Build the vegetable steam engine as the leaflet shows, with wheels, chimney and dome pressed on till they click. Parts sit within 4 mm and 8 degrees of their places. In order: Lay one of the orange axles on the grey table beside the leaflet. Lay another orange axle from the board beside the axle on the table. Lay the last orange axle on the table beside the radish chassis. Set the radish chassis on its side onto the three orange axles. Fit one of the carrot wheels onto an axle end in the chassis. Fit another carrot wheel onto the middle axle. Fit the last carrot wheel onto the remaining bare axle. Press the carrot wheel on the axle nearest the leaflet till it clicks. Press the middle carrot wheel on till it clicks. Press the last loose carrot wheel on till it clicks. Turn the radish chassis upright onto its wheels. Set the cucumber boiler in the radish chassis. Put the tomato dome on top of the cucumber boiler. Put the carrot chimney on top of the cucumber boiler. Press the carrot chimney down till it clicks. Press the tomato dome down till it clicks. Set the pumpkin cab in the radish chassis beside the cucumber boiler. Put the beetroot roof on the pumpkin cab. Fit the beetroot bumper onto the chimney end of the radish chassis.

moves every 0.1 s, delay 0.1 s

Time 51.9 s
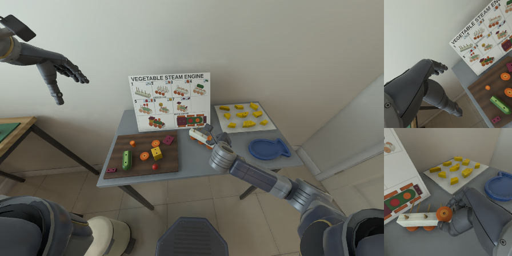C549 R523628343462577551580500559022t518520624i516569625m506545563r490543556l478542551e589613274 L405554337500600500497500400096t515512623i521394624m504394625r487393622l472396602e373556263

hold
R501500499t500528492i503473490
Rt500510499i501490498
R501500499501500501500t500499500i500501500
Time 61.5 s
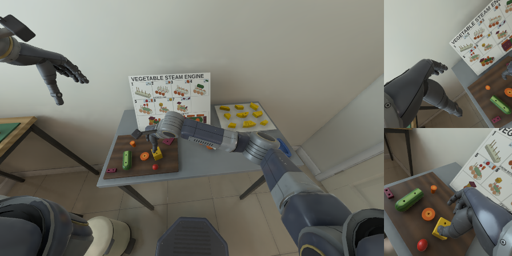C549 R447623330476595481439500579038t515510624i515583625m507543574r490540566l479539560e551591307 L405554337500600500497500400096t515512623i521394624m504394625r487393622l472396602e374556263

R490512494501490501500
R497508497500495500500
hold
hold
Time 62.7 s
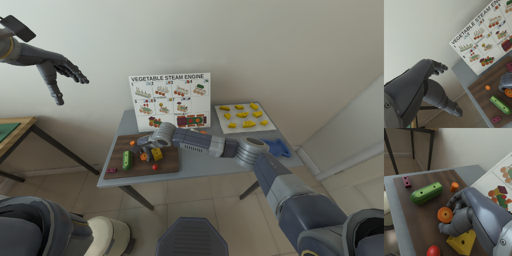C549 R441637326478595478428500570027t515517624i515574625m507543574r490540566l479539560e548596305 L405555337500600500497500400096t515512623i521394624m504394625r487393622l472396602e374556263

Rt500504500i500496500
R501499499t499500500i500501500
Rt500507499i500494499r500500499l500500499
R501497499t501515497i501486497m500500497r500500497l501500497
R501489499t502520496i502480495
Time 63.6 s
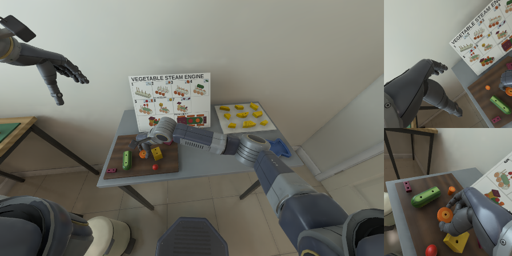C549 R443626327478595478429500570022t515520624i515571625m507544569r491540562l479539556e550590308 L405554337500600500497500400096t515512623i521394624m504394625r487393622l472396602e374556263

R532464515500509500500e521486505
R537471518500516500500m500500497r500500497l500501498e524491502
R541477519500522500500e525494500
R543483520499525500500m500500497r499501498l500501498e525496498
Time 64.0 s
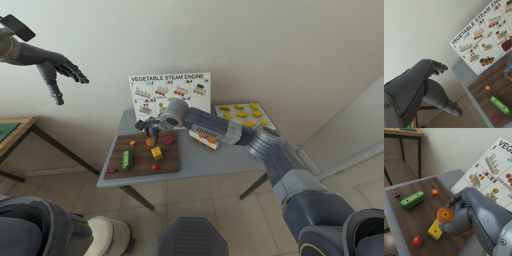C549 R457611335475595483443499582022t515520624i515571625m507544566r491540559l479540553e561585309 L405554337500600500497500400096t515512623i521394624m504394625r487393622l472396602e373556263

R544487521499525500500e524497496
R545492522500524500500e523499495
R545497522500524500500m500501499r500502499l500501499e521501494
R545501521500525499500e518503493
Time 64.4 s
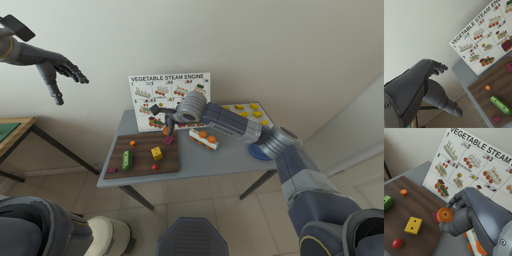C549 R476606345469595493477500597022t515520624i515571625m507544564r490540557l478541552e572585306 L405554337500600500497500400096t515512623i521394624m504394625r487393622l472396602e373556263

R544505520500526499500e515504493
R540511519500526500500e512507493
R536516517500524500500e509509493
R529521514500515499500
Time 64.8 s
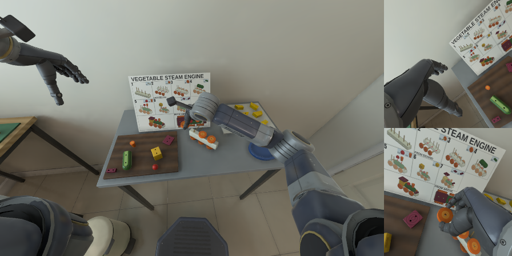C549 R494610354469595505516500599023t515520624i515571625m507545563r490542556l478542551e577588303 L405554337500600500497500400096t515512623i521394624m504394625r487393622l472396602e373556263

R521525510
R512523505501501500500
R505517501
R501508499
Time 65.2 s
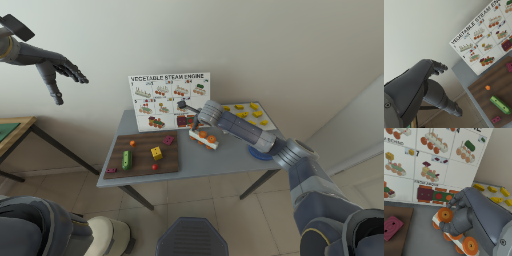C549 R501620359470595508525500597023t515520624i515571625m507545563r490542556l478542551e580594299 L405554337500600500497500400096t515512623i521394624m504394625r487393622l472396602e373556263

hold
hold
R501500499
hold
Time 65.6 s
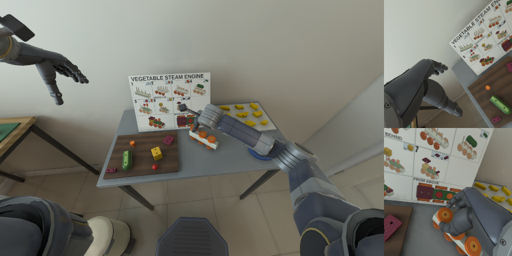C549 R501621359470595508525500597023t515520624i515571625m507545563r490542556l478542551e580594298 L405554337500600500497500400096t515512623i521394624m504394625r487393622l472396602e373556263

R501502498
R501504498
R501505499
R501505499
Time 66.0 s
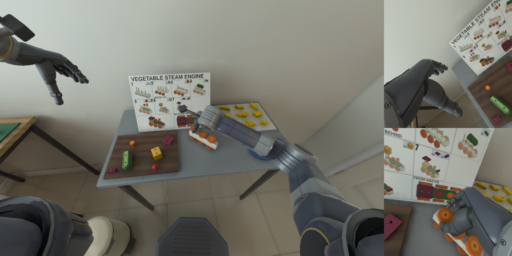C549 R501623359470595508525500597023t515520624i515571625m507545563r490542556l478542551e580595298 L405554337500600500497500400096t515512623i521394624m504394625r487393622l472396602e373556263

R501505499
R501505499e501499500
R501505499
R501504499
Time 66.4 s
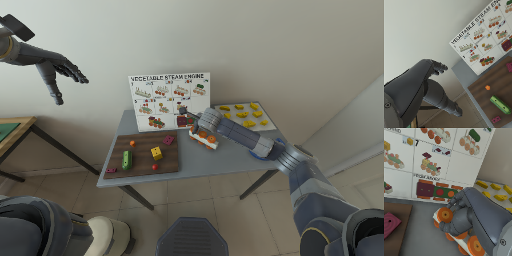C549 R501625359470595508525500597022t515520624i515571625m507545563r490542556l478542551e581595297 L405554337500600500497500400096t515512623i521394624m504394625r487393622l472396602e373556263

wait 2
Rt501518496i502483496r500501499
Rt501507499i501493499
R501499499500500501500t500499500i500501500r500499500
Rt500498500i500502500r500499501
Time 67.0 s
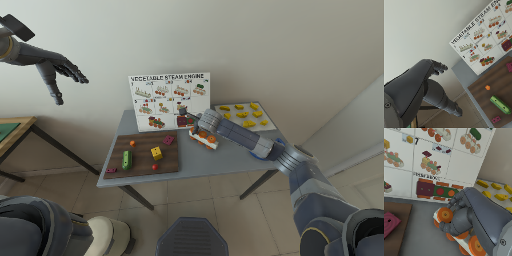C549 R501626359470595508525500597023t515519624i515571625m507545563r490543556l478542551e581596297 L405554337500600500497500400096t515512623i521394624m504394625r487393622l472396602e373556263

R501499499500500501500t500497500i500503500
R501498499t500496500i500503500
R501491499499500499500t500496500i500505500m500499504r500500503l500499503
R500485499498499495500t500498500m500500506r500499504
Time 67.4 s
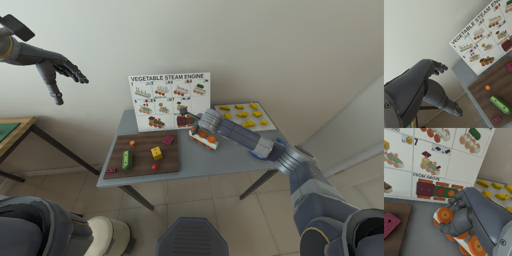C549 R501625359469595508525500597029t515515624i515575625m507545563r490542557l478541551e581595297 L405554337500600500497500400096t515512623i521394624m504394625r487393622l472396602e373556263

R499488498495499491500i500503500m500500506l501497504
R498493498494499489500m500500506r500499506l501499504
R499497499496499492500m500499505l500500503
R501499499498500497500r500500504l500500503
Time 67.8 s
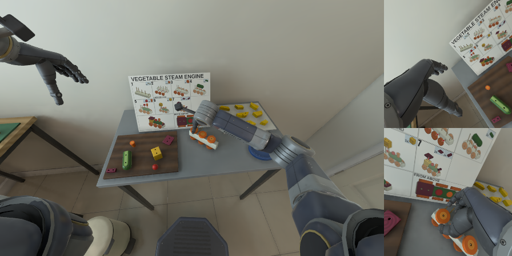C549 R501621358481598501523504597032t515514624i515579625m507544571r490540563l479539556e576589303 L405554337500600500497500400096t515512623i521394624m504394625r487393622l472396602e373556263

R502499499m499500502
hold
Rm500500501l500500501
hold
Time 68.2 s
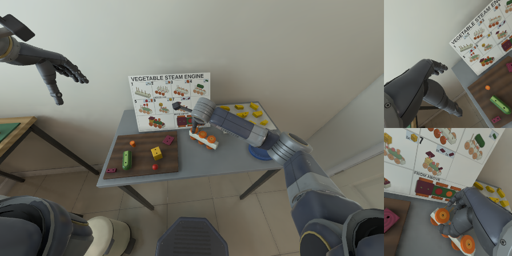C549 R501621358482598500524505597032t515514624i515579625m506543574r490540566l478539559e575588304 L405554337500600500497500400096t515512623i521394624m504394625r487393622l472396602e373556263

Rt500505500i500495500
R500500499
Rt500505500i500495500
Rt500504500i500495500
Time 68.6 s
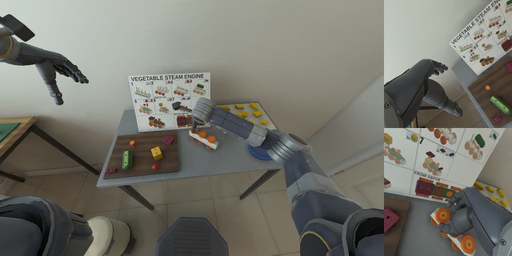C549 R501621358482598500524505597025t515519624i515574625m506543574r490540566l478539559e575588304 L405554337500600500497500400096t515512623i521394624m504394625r487393622l472396602e373556263

Rt500504500i500495500
Rt500504500i500495500
Rt500504500i500495500
Rt500504500i500495500
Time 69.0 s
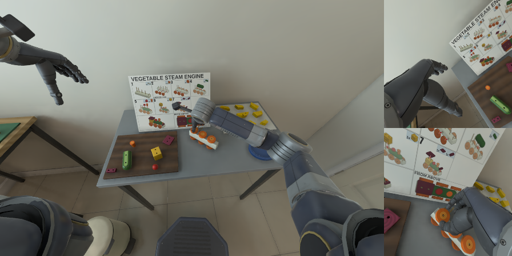C549 R501621358482598500524505597016t515524624i515568626m506543574r490540566l478539559e575588304 L405554337500600500497500400096t515512623i521394624m504394625r487393622l472396602e373556263

Rt500505500i500495500
Rt500505500i500495500
Rt500505500i500495500
Rt500505500i501494500
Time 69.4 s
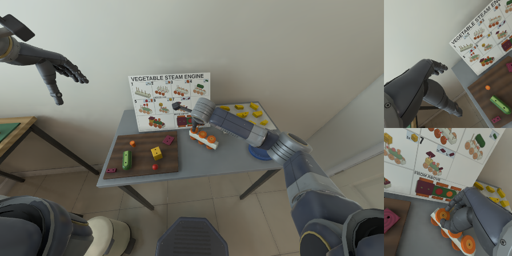C549 R501621358482598500524505597009t515529625i515562626m506543574r490540566l478539559e575588304 L405554337500600500497500400096t515512623i521394624m504394625r487393622l472396602e373556263

Rt500505500i501494500
Rt500505500
Rt500505500i500498500
Rt500504499i500496499
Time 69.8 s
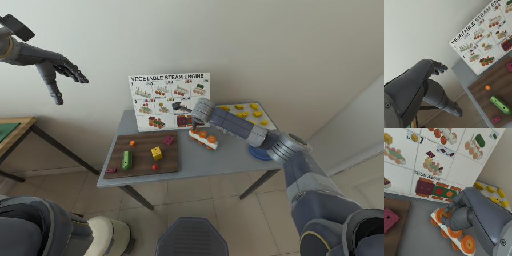C549 R501621358482598500524505597000t515535625i516557626m506543574r490540566l478539559e575588304 L405554337500600500497500400096t515512623i521394624m504394625r487393622l472396602e373556263

Rt501510496i502490496m500500498r500500498l501500499
Rt500501500i500501500m500501500r500500501l501500500
Ri499504501
Rm500500501l500500501
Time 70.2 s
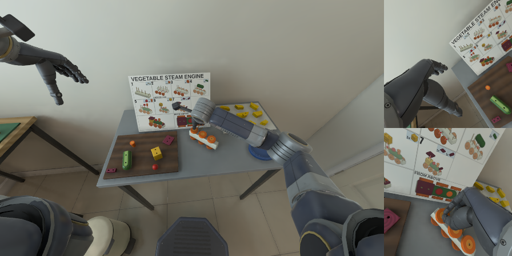C549 R501621358482598500524505597000t515538624i516555625m506544574r490540566l479539559e575588304 L405554337500600500497500400096t515512623i521394624m504394625r487393622l472396602e373556263

hold
R501501499501500501500
R501505498
R500509498
R500510499
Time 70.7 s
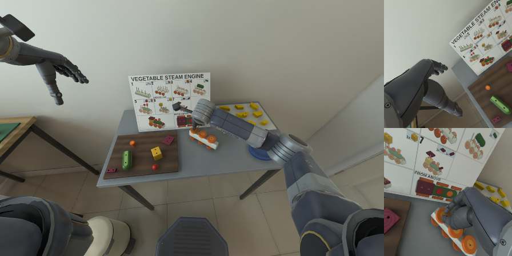C549 R501623358482598500524504597000t515537624i516556625m506544574r490540566l479539560e575590303 L405554337500600500497500400096t515512623i521394624m504394625r487393622l472396602e373556263

R501510499e501501499
R501514499
R501516499
Ri500502501
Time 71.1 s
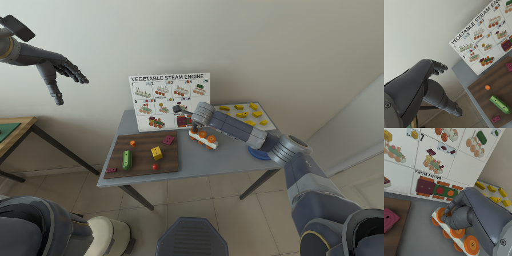C549 R501624359481598502524503597000t515537624i516555625m506544574r490540566l479539560e576590304 L405554337500600500497500400096t515512623i521394624m504394625r487393622l472396602e373556264

Rt499501500
Ri499503501
hold
R501509498t499499500i499506501
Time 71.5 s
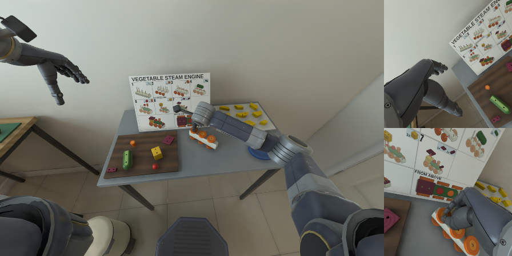C549 R501624360481598502524503597000t515536624i516555625m506544574r490540566l479539560e576590304 L405554338500600500497500400096t515512623i521394624m504394625r487393622l472396602e373556265

R501496498i499507501
R509488493
R522486484
R528492479i500499500e525502487
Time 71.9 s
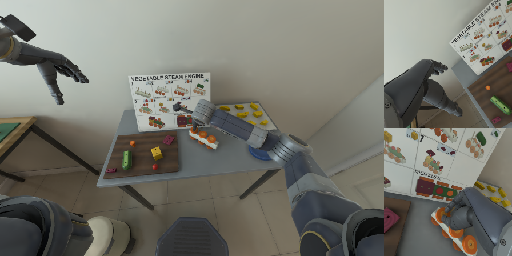C549 R504621356482598500524504597001t515536624i515561626m506544574r490540566l479539560e580590301 L405554337500600499497499400096t515512623i521394624m504394625r487393622l472396602e374556263

R523502482i500498500
R513509489i500498500
R505513496
R501514500
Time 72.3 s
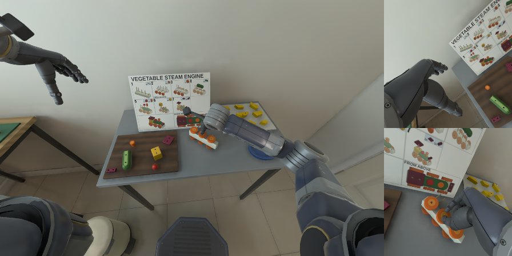C549 R511622351481598501524504597001t514536624i516559626m506544574r490540566l479539560e585592297 L405554337500600500497500400096t515512623i521394624m504394625r487393622l472396602e373556263

R500514500t501500500
R500516498
R500516498i500502500
R499516499
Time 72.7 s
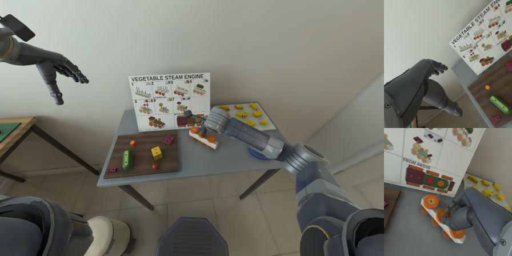C549 R512624352481598502524502597001t514535624i516557625m506544574r490540566l479539560e586594297 L405554337500600500497500400096t515512623i521394624m504394625r487393622l472396602e373556265

hold
Ri500502501
R500509499t501499500i499505501
R500496499e500494503
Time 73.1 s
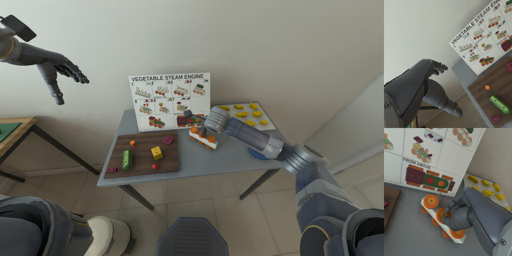C549 R512624352481598502524503597001t515535624i516557625m506544574r490540566l479539560e586593297 L405554338500600500497500400096t515512623i521394624m504394625r487393622l472396602e373556265

R508488493t501498500i499506501
R522486484i499503500
R527492478t500499500i500499500
R523502481
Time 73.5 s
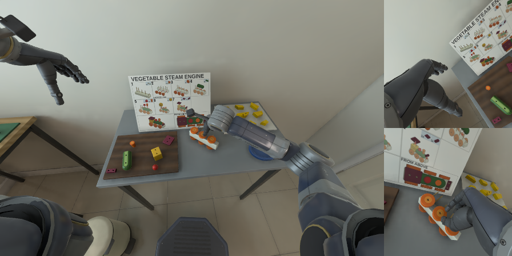C549 R518620346482598501524504597005t516533624i515562626m506544574r490540566l479539560e592593291 L405554337500600499497500400096t515512623i521394624m504394625r487393622l472396602e373556263

R514509490
R505513497e505504493
R501514500
R500514499
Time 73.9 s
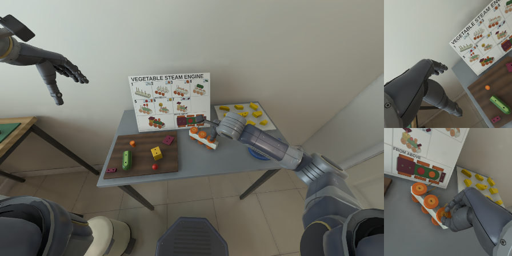C549 R522623344481598501524503597004t516533624i516559625m506544574r490540566l479539560e595595287 L405554337500600500497500400096t515512623i521394624m504394625r487393622l472396602e373556263

R499516498
R500516498t499502500
hold
Ri500503501
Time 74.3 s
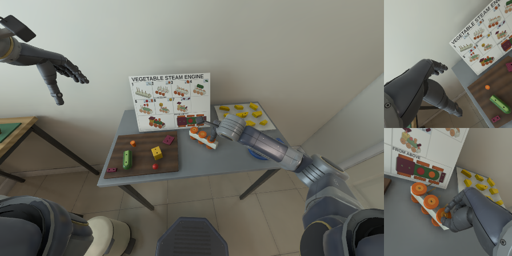C549 R522624345481598503524502597004t516532624i516559625m506544574r490540566l479539560e595596288 L405554338500600500497500400096t515512623i521394624m504394625r487393622l472396602e373556265

Rt499502500
R500510498t499492500i499513501
R500499498t499481500i499525500
R502490500497494502500t498468499i499536498
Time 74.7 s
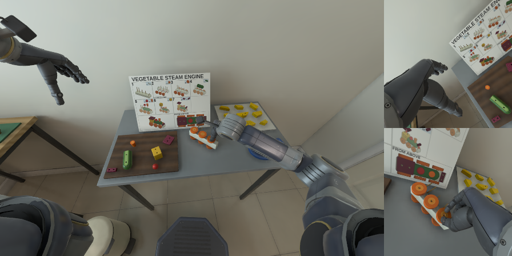C549 R522624344482598501524503597006t516531624i516561625m506544574r490540566l479539560e595595288 L405554337500600500497500400096t515512623i521394624m504394625r487393622l472396602e373556264

R504486503496484507500t499472499i500539496e514493491
R507488505494478510500t500487499i500513499
R510494508493475511500t501498500i500497501
R511501511492475511500i500490503
